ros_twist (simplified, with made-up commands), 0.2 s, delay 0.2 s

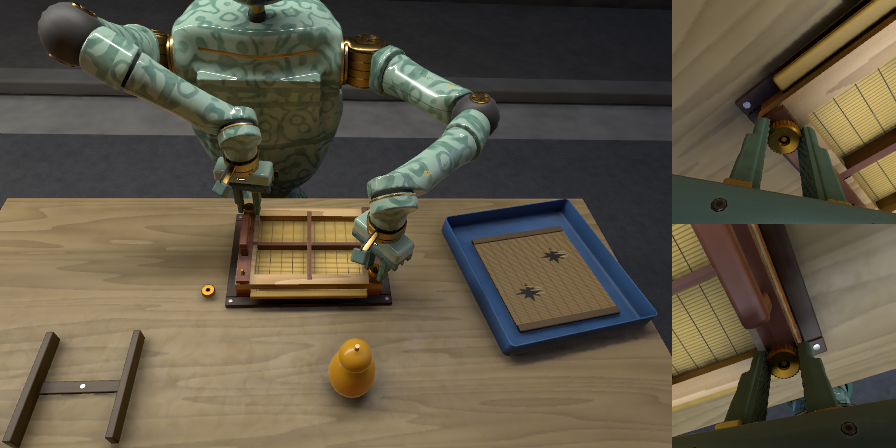R 360 -23 77, 1 1 -100, -15 -99 -1, 25. L 528 238 78, 0 -1 -100, -78 -63 1, 26. Base. Camera 1026 94 800, -65 7 -76, 5 100 5

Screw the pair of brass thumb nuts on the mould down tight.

right_twist: {linear: {x: 0.000, y: 0.000, z: 0.000}, angular: {x: 0.00, y: 0.00, z: 0.00}}
right_gripper: {position: 0.012}
left_twist: {linear: {x: -0.004, y: 0.000, z: 0.002}, angular: {x: 0.00, y: -0.01, z: -1.22}}
left_gripper: {position: 0.012}
cmd_vel: {linear: {x: 0.000, y: 0.000}, angular: {z: 0.00}}
